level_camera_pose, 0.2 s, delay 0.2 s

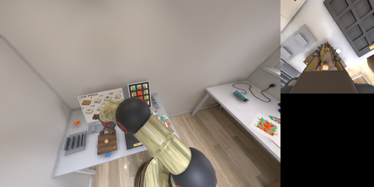R -241 846 325, -1 100 2, 93 1 -36, 21. Base. Camera 924, 0 73 68, 100 0 0
R440712331499600502593501464021 B500500500

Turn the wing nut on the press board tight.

R439708331499600501593501465021
